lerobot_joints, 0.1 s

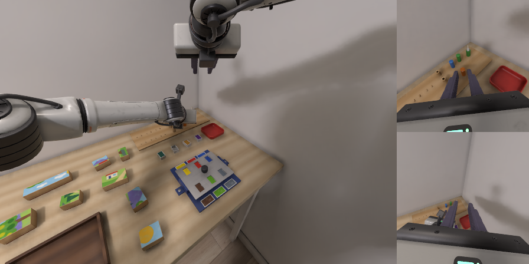R joints 143 22 -121 100 -99 67 87, 607 -126 1151, 81 -14 -58, -17 -99 -1, 33. L joints 99 -1 -116 63 -120 44 74, 715 -66 900, 75 -18 -64, -24 -97 0, 28. Torso joints 289. Base. Head -12 38. Camera 154 -18 1271, 77 -16 -62, -21 -98 0
{"right_j1.pos": 143.0, "right_j2.pos": 21.6, "right_j3.pos": -121.5, "right_j4.pos": 99.7, "right_j5.pos": -98.9, "right_j6.pos": 66.5, "right_j7.pos": 87.1, "right_grip.pos": 25, "left_j1.pos": 99.2, "left_j2.pos": -1.4, "left_j3.pos": -116.2, "left_j4.pos": 62.8, "left_j5.pos": -120.2, "left_j6.pos": 43.9, "left_j7.pos": 74.4, "left_grip.pos": 22, "t1.pos": 289.0, "forward.pos": 0.0, "left.pos": 0.0, "turn_left.pos": 0.0, "pan.pos": -11.9, "tilt.pos": 38.0}

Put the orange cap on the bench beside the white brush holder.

{"right_j1.pos": 143.0, "right_j2.pos": 21.6, "right_j3.pos": -121.5, "right_j4.pos": 99.7, "right_j5.pos": -98.9, "right_j6.pos": 66.5, "right_j7.pos": 87.1, "right_grip.pos": 25, "left_j1.pos": 96.2, "left_j2.pos": -3.8, "left_j3.pos": -116.1, "left_j4.pos": 55.8, "left_j5.pos": -118.7, "left_j6.pos": 41.6, "left_j7.pos": 70.4, "left_grip.pos": 22, "t1.pos": 289.0, "forward.pos": 0.0, "left.pos": 0.0, "turn_left.pos": 0.0, "pan.pos": -11.9, "tilt.pos": 38.0}
